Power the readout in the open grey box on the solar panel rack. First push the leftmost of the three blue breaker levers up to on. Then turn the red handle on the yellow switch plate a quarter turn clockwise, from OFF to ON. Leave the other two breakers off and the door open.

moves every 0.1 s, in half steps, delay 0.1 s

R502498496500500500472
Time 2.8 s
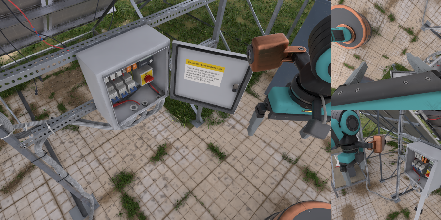C552 R563607308500600500400500509110

R494504503505496498500
R480514512513492498460
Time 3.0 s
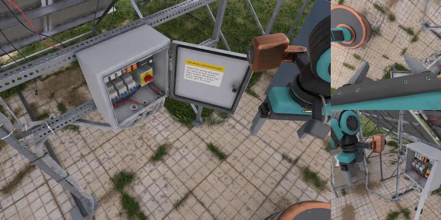C552 R563607308500600500400500509082

R463528523522484493473
R448540534530478491467
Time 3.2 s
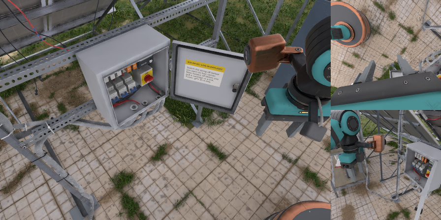C552 R561609310501600505400501506055

R441546539536474488500
R434548542539472487466
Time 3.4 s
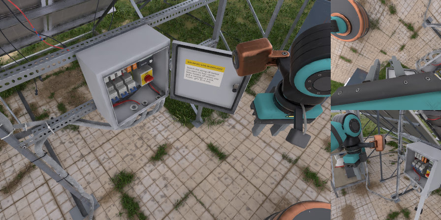C552 R556613313504599514400504499028

R434548544541470488500
R432548543539470487500
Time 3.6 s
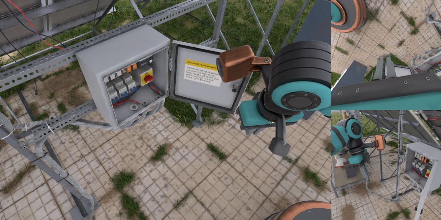C552 R550617317506596526401508491000

R432546543539470487500
R430544542539470487500
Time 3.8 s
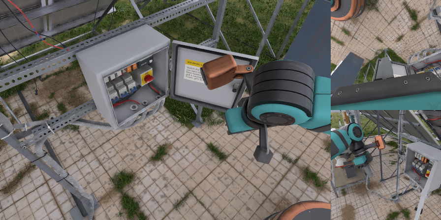C552 R545621321507593536402513484000

R430544542539470487500
R430544542540470485500
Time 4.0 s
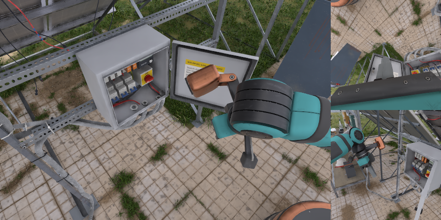C552 R539625324507588547404519478000

R431542540538470484500
R430542542538470484500
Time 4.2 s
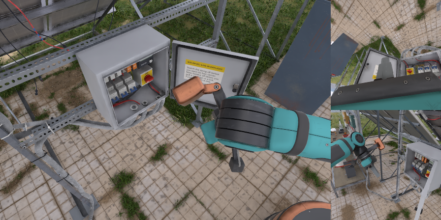C552 R533629328507582556408526473000

R429540539538468484500
R429540539538468484500
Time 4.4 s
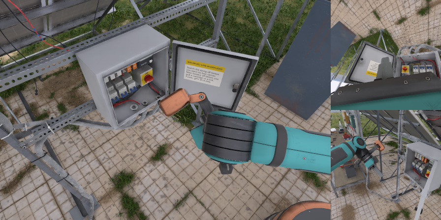C552 R527632332505576565412534468000

R429538539536468483500
R427538538536468483500
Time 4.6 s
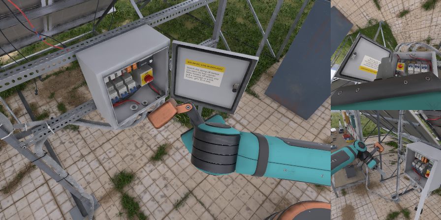C552 R523635334503570571415539465000

R427538538536468483500
R427534536536468483500
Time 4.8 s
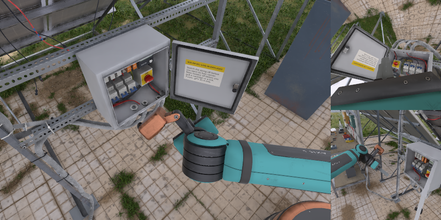C552 R515639338499561579422549461000

R428536537534468482500
R427534536534468482500
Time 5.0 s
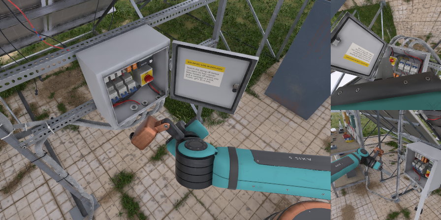C552 R509642341495553585428557460000

R427534536535468480500
R427534536535468480500
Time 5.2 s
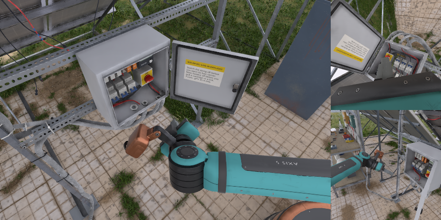C552 R503645344490545589435564460000

R427534536535468480500
R427534536534468479500
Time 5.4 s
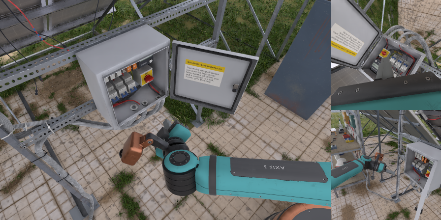C552 R497648348484537592443572461000

R428534534534468479500
R428534534532468478500
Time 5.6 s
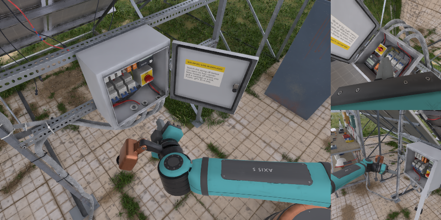C552 R491651350478530593450579463000

R428530532532468478500
R430530533532468478500
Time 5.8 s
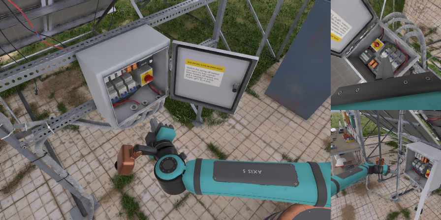C552 R485654353471523593459585466000

R430528533533468477500
R432526534533468477500
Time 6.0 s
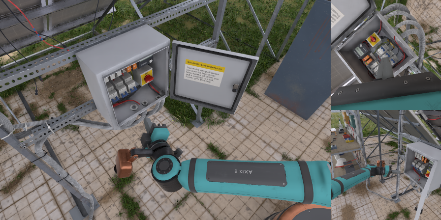C552 R481656356466518592465589470000

R434522535533468477500
R437518537533468477500
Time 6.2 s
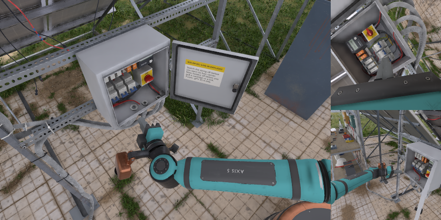C552 R474659359457511590476594477000

R438516540531468476500
R441510539531468476500
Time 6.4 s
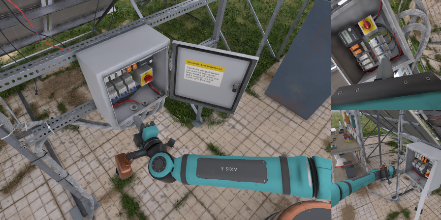C552 R468660362450506586484597484000

R448506538528470477500
R457504534524474481500
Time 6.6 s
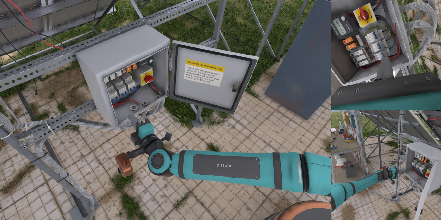C552 R464661366443503582492599491000

R470500522518480487500
hold
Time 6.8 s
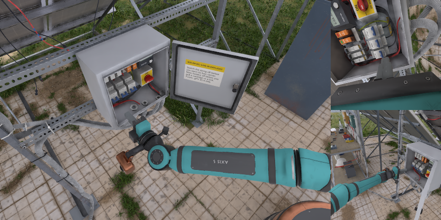C552 R461662368438501579497600496000

hold
hold
